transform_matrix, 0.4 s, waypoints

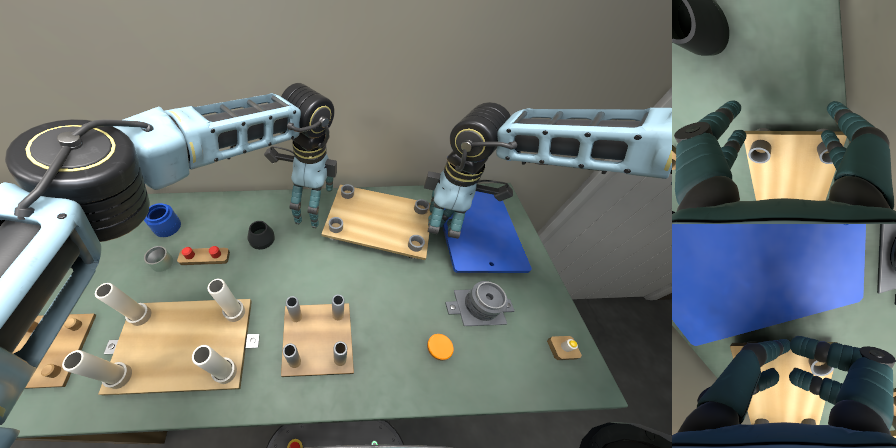R 498 -231 54, 0 0 -100, -95 31 0, 0, tips 1 0 132, 19 13 105, -19 13 106, -19 -13 106. L 564 27 53, 0 0 -100, 95 -31 0, 90, tips 19 53 131, 19 -53 131, -19 -53 131, -19 53 131. Base. Camera 128 -4 557, 60 -2 -80, -4 -100 0
right matrix: -0.307 -0.952 0.003 0.498 -0.952 0.307 0.002 -0.231 -0.003 -0.002 -1.000 0.054; gripper: 0.000; thumb: 0.001 0.000 0.132; index: 0.019 0.013 0.105; middle: -0.019 0.013 0.106; ring: -0.019 -0.013 0.106
left matrix: 0.309 0.951 -0.004 0.564 0.951 -0.309 0.002 0.027 0.001 -0.005 -1.000 0.053; gripper: 0.090; thumb: 0.019 0.053 0.131; index: 0.019 -0.053 0.131; middle: -0.019 -0.053 0.131; ring: -0.019 0.053 0.131
base: 0.000 0.000 0.000

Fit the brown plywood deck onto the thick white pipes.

right matrix: -0.306 -0.952 -0.001 0.501 -0.952 0.306 0.002 -0.220 -0.002 0.002 -1.000 0.027
left matrix: 0.306 0.952 0.002 0.561 0.952 -0.306 0.001 0.016 0.002 0.002 -1.000 0.025
